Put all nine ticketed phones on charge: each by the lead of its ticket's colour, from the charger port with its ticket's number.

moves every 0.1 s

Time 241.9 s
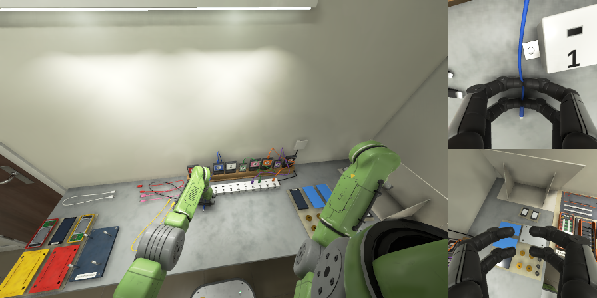C543 R634620333559577526541500409021t518482631i518518631m482518631r482482631e560616266 L474700350500600500599500490000t518507630i518494630m482493630r482508630e459617277

R493503504504500497500t500495500i500505500m500505500r500495500 L499497499
R486507510508499494500 L499493499
R479512520513498490500 L499487499
R473517528518497486500m500501500 L500483498
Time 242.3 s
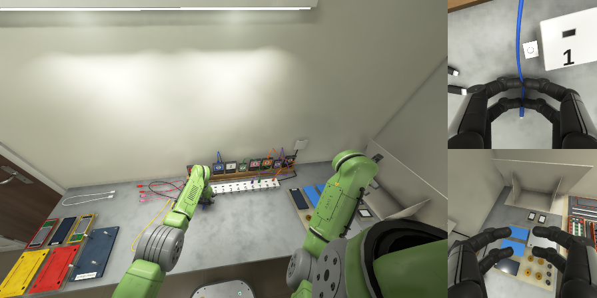C543 R628623340566566537543507410030t518477631i518523631m482523631r482477631e555623262 L474697350500600500599500490000t518507630i518494630m482493630r482508630e459616277

R469520535522494484500 L500478498
R466521538523491484500 L499475497500499500500
R464522536523488484500 L499470490500492500500t500487491i500521485m500520485r500480485
R462522532523486484500e492514479 L499468480499484501500t500486490i500522483m500522484r500478484e497499482
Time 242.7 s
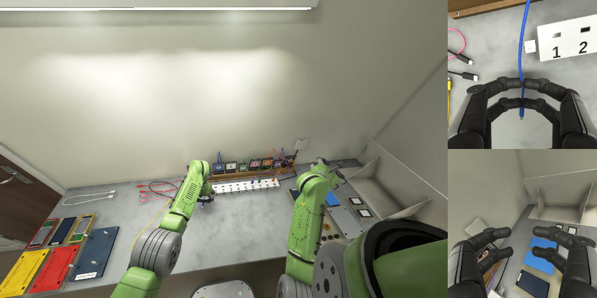C543 R617630354571540558554521419031t518477631i518523631m482523631r482477631e548636250 L474688349500600500600500494000t518507630i518494630m482493630r482508630e458613274

R460522525522483485500 L499471468497477501500t500484488i500525480m500525480r500475480
R458521517520479486500 L499477458496473501500t500483487i500526479m500526479r500474479
R457520510517476488500 L498484452495472502500t500485489m500527479r500473479
R456519505515474490500 L498488450494471502500i500526479m500527478r500473478
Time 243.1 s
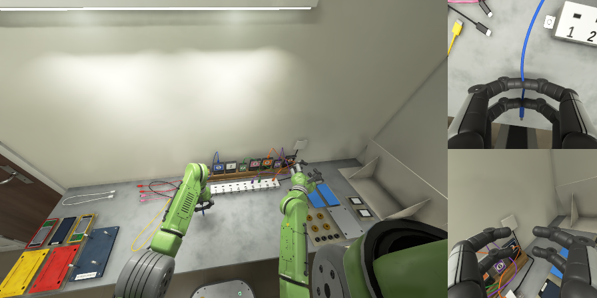C543 R597639363553505585580529448031t518477631i518523631m482523631r482477631e544641237 L474677331499600496594503533000t518505629i518495630m482493630r482508630e457614261

R454519500512473491500 L498490450494471502500t500484488i500526478m500528477r500472477
R454519496509472492500 L498490450494471502500t500484487i500527477m500528476
R453517492508471493500 L498490452494472502500t500483487i500528476m500529476r500471476
R452518488508470494500 L497490457495471502500m500529475r500470475
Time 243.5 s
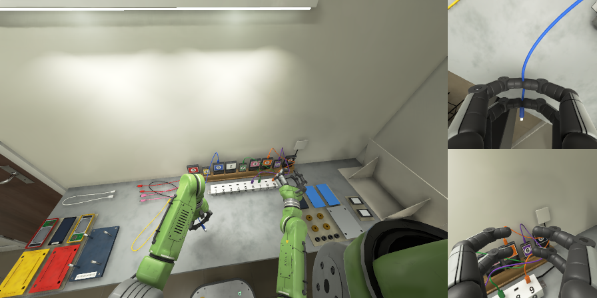C543 R577646362517489598596524486031t518477631i518523631m482523631r482477631e540643229 L473673312500599489574508567000t518505629i518495630m482493630r482508630e453614246

R451518486507470494500 L495490473497471502500t501482486i500528475m500530474r500470474
R450519484506470494500e495500502 L493490491498471502500i500529474m500530473e498512495
R451518484505470495500 L492493515501472502500t500482485i500529473m500531472r500469472
R453518485503469495500 L492498534503472503500t499481485i500530473
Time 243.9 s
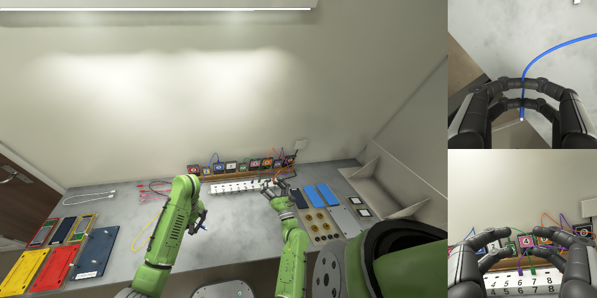C543 R558652356480482596596518523031t518477631i518523631m482523631r482477631e537643230 L471669310502599489545509589000t519505628i518495630m482493630r482508630e452618243

R456517486502469495500 L492500546505472503500i500530472m500532471r500468471
R458517486502469494500 L493500549506473503500t500481484i500531471m500532470
R460515487501469494500 L494500544505476502500t501480483i500531470r500467469
R462515487500470494500 L495499536505480502500m500533469
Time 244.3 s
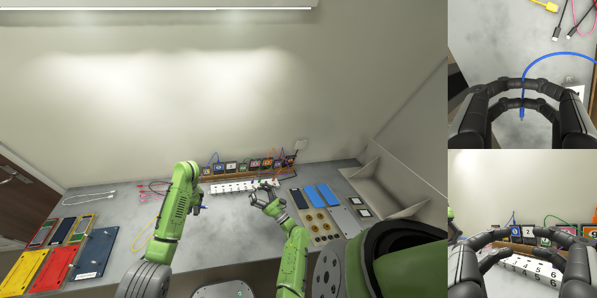C543 R537659348437483576575510565031t518477631i518523631m482523631r482477631e540645236 L467669330501600496505504600000t519505628i518495630m482493630r482508630e454621257

R464514488500470494500 L497499526504485501500i500532469m500533468r500467468
R465514489500469494500 L498499517503490501500t499479482i500532468m500534467r500466467
R466513491499469494500 L498500508502495500500
R467513492499470494500 L499500502
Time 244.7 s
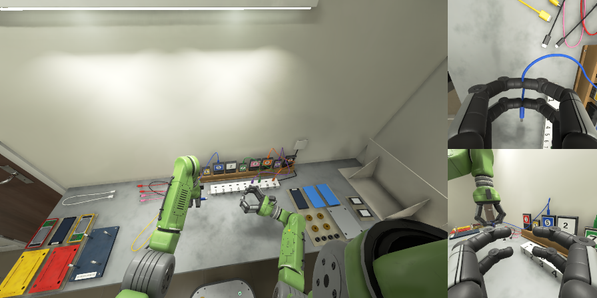C543 R521666343410489543543506590031t518477631i518523631m482523631r482477631e547647247 L466669337500600499493501600000t518505629i518495629m482493630r482508630e455622263

R468513494499470493500 Li500533468
R468513495499470493500 L500499499
R472511497498474494500
R477508499498479495500
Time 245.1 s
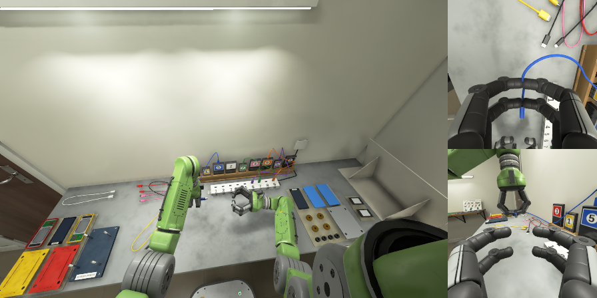C543 R509671340400497506506507600031t518477631i518523631m482523631r482477631e552646264 L467669337500600500493500600000t518505629i518495629m482493630r482508630e455622263

R483506499499484496500
R487504499500489497500
R493501499500494499500
R498499499
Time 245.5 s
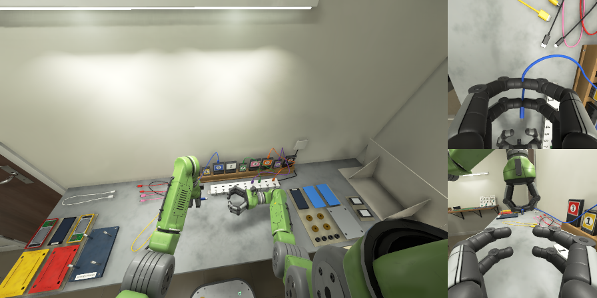C543 R504673339400500492492507599031t518477631i518523631m482523631r482477631e553644273 L467669337500600500493500600000t518505629i518495629m482493630r482508630e455622262

R500499499
hold
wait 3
R499499500
hold
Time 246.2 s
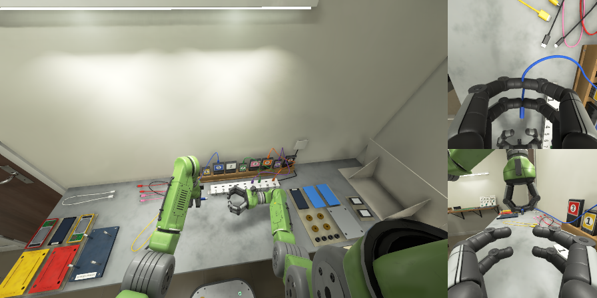C543 R504673340400500492492507599031t518477631i518523631m482523631r482477631e553644274 L467669337500600500493500600000t518505629i518495629m482493630r482508630e455622262

hold
hold
R478499497
R457498495
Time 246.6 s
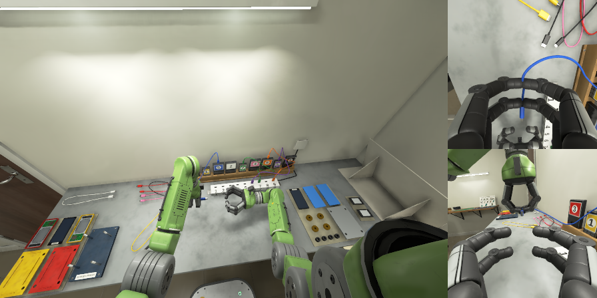C543 R498673339400500492492507599031t518477631i518523631m482523631r482477631e552644273 L467669337500600500493500600000t518505629i518495629m482493630r482508630e454622262

R446497494
R448497494500501499500
R460497496
R475499497
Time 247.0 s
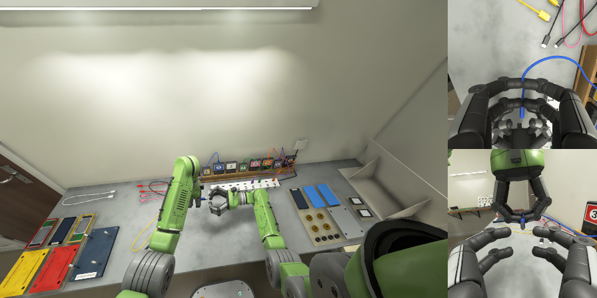C543 R481672338400501493493507599031t518477631i518523631m482523631r482477631e547645270 L467669337500600500493500600000t518505629i518495629m482493630r482508630e455622263

R484499498
R487499497
R492499498
R496499499
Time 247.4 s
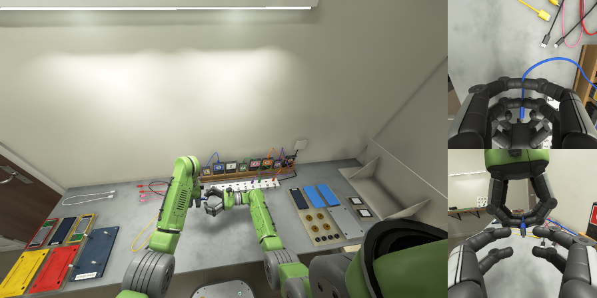C543 R476672337400501493493507599031t518477631i518523631m482523631r482477631e546646269 L467669337500600500493500600000t518505629i518496629m482493630r482508630e455622262

R499499499
Rt500504500i500497500m500497500r500503500
Rt500506500i500495500m500495500r500505500
Ri500495500m500495500r500505500
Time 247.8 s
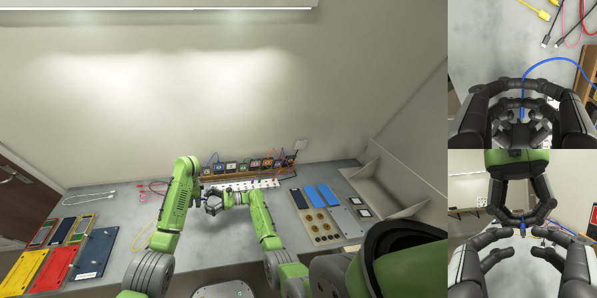C543 R476672337400501493493507599023t518481631i518520631m482520631r482480631e546646269 L467669337500600500493500600000t518505629i518496629m482493630r482508630e455622263

Rt500503500i500495500m500495500r500505500
Rt500502500i500495500m500495500r500505500
Rt500502500i500495500m500495500r500505500
Rt500503500i500495500m500495500r500505500
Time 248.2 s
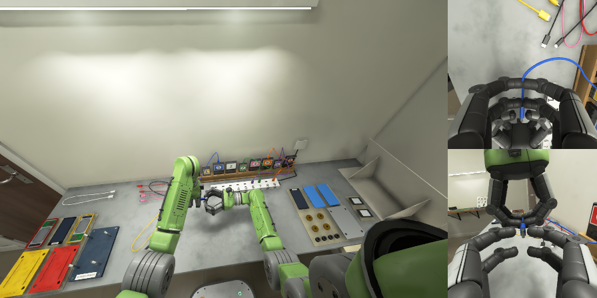C543 R476672337400501493493507599015t518484631i518514631m482514631r482486631e546646269 L467669337500600500493500600000t518505629i518496629m482493630r482508630e455622263

Rt500504500i500495500m500495500r500505500
Rt500504500i500495500m500495500r500505500
Rt500504500i500499500m500495500r500505500
Rt500504500m500495500r500506500
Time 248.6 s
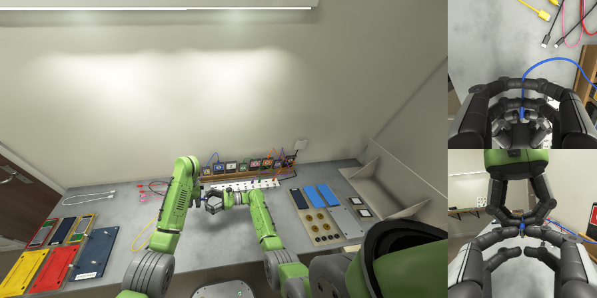C543 R476672337400501493493507599007t518489631i518511631m482508631r482491631e546646269 L467669337500600500493500600000t518505629i518496629m482493630r482507630e455622262

Rt500504500m500495500r500505500
Rt500505499
Rt500508493i500484490m500486490r500514490
Rt500516486i500472478m500475477r500526477
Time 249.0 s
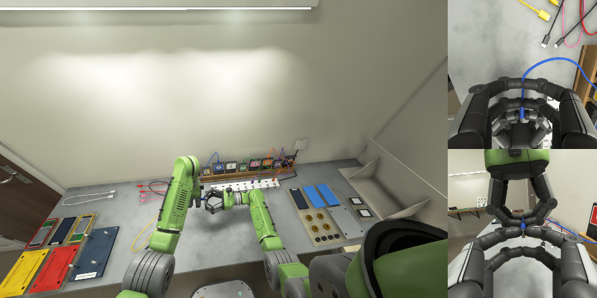C543 R476672337400501493493507599004t518492631i518512631m482506631r482494631e546646269 L467669337500600500493500600000t518505629i518496629m482493630r482507630e455622263

Rt500522479i500465466m500468466r500532465
Rt501522481i500466468m500469469r500531468
Rt501523481i500465468m500468469r500532468
hold
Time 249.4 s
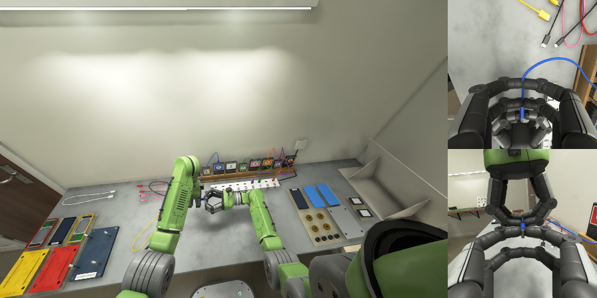C543 R476672337400501493493507599003t519492631i518511631m482505629r482495629e546646269 L467669337500600500493500600000t518505629i518496629m482493630r482507630e455622262

Rt499523480i500465467
hold
hold
hold
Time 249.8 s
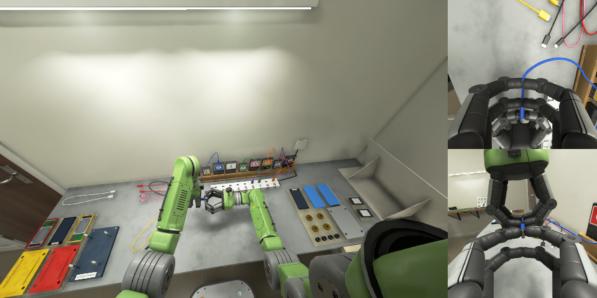C543 R476671337400501493493507599003t517492631i518511631m482505629r482495630e546646269 L467669337500600500493500600000t518505629i518496629m482493630r482507630e455622262

R500500498
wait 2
R500499498 Li500532468
Lt500486488i500524478m500526477r500474477
Lt500499497i500506494m500509493r500492493
Lt500509502i500491501m500494500r500506500
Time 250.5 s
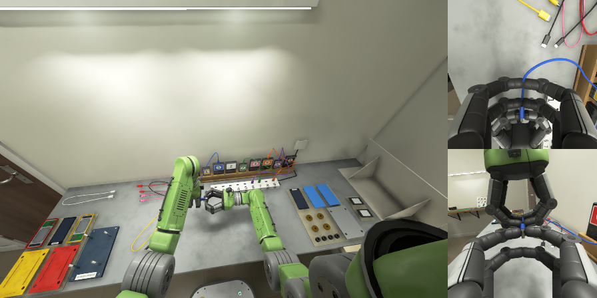C543 R476671337400501493493507599003t517492631i518511631m482505629r482495630e546646269 L467669337500600500493500600000t518506628i518496629m482492630r482507630e455622262

Lt500511502i500488501m500491500r500509500
Lt500510502i500487501m500490501r500511501
Lt500504501i500493501m500494501r500506501
Li500499500m500499500
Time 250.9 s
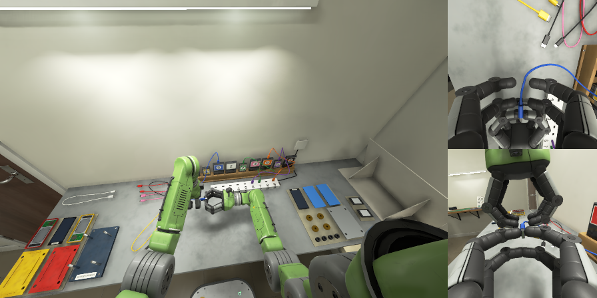C543 R476672337400501493493507599003t517492631i518511631m482505629r482495630e546646269 L467669337500600500493500600018t518517631i518483630m482483630r482517630e455622263

R500499499499500500500 Lt500499500m500501500r500499500
R500499498493500500500 Lt500499500
R500500496486500500500
R500500496482501500500
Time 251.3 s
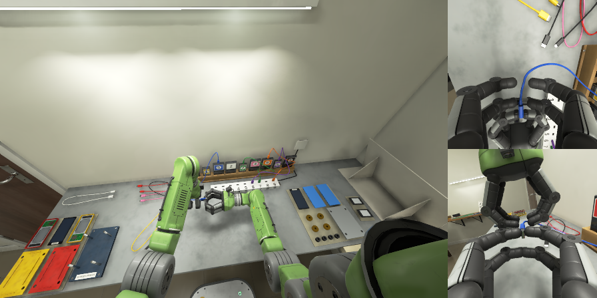C543 R476672336400500493493520598003t517492631i518511631m482505629r482495630e546646268 L467669337500600500493500600016t518516631i518484630m482484630r482516630e455622262

R500499496481501499500i499465466
R500498496481501499500
R500498496481500499500
R500498496481500500500t502523480i499465466
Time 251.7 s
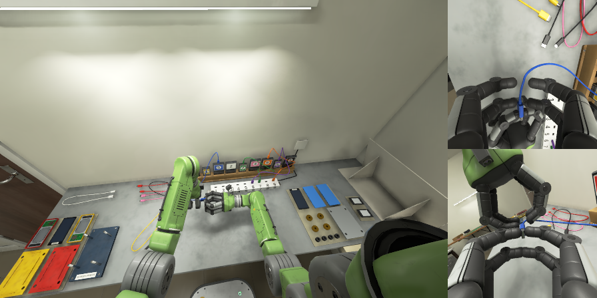C543 R476671335400500494495546588003t517492631i518511631m482505629r482495630e546646267 L467669337500600500493500600015t518516631i518484630m482484630r482516630e455622263

R500498497481501500500i499465466
R500498496481501499500t502523479i499465465
R500498496481501499500t500523479i499465466
R500497497482501499500i499465466
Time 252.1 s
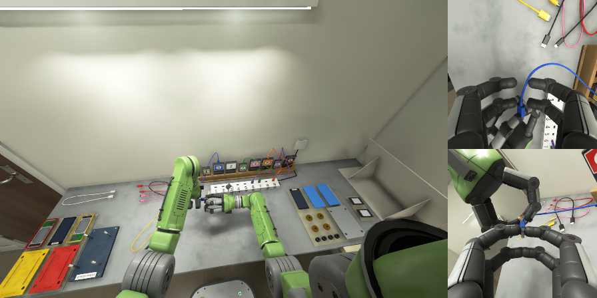C543 R476671334400499496496569573003t521492630i518510631m482505629r482495630e546646264 L467669337500600500493500600015t518516631i518484630m482484630r482516630e455622263

R500497497482501499500
R500497497481501499500
R500497497481501499500
R499497497481500499500
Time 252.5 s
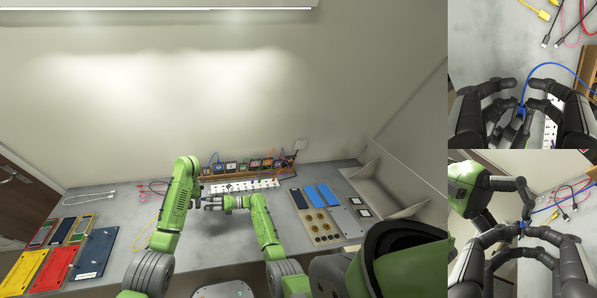C543 R476670333400500497499586552003t521492630i518510631m482505629r482495630e547645263 L467669337500600500493500600015t518516631i518484630m482484630r482516630e455622263

R499497497481500499500
R500497498481501499500
R500497498482501499500
R500497499482501498500
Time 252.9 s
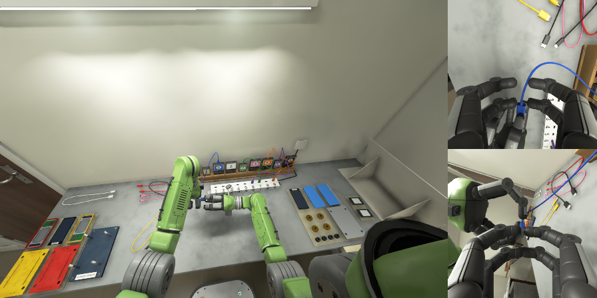C543 R476669333400501498500595530003t521492630i518510631m482505629r482495630e547645261 L467669337500600500493500600015t518516631i518484630m482484630r482516630e455622263

R500496499481501498500
R500497498481501499500
R499496499483500499500
R499497499489500499500
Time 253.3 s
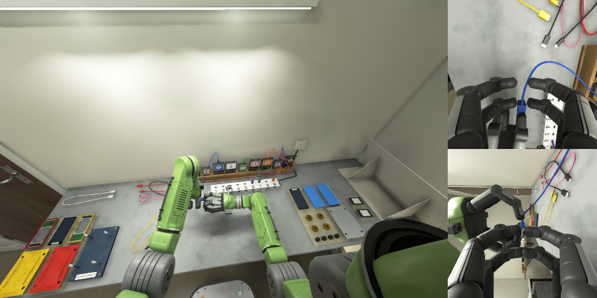C543 R476667333400503498503600502003t521492630i518510631m482505629r482495630e547644261 L467669337500600500493500600016t518516631i518484630m482484630r482516630e455622263

Rt497523480
hold
hold
Lt500495499i500505500r500496500
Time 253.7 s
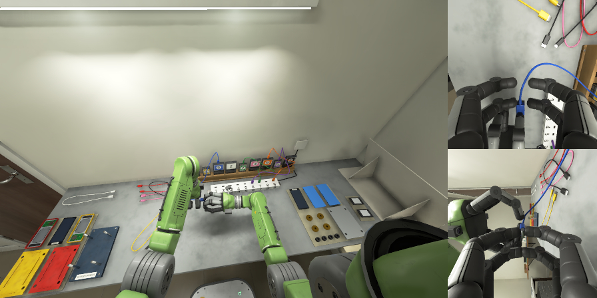C543 R476667333400503498503600500003t517492631i518510631m482505629r482495630e547644260 L467669337500600500493500600015t518516631i518484630m482484630r482515630e455622263

R500500499 Lt500495499
Lt500496500r500496500
Lt500497500i500505500r500496500
Lt500497500i500505500r500496500
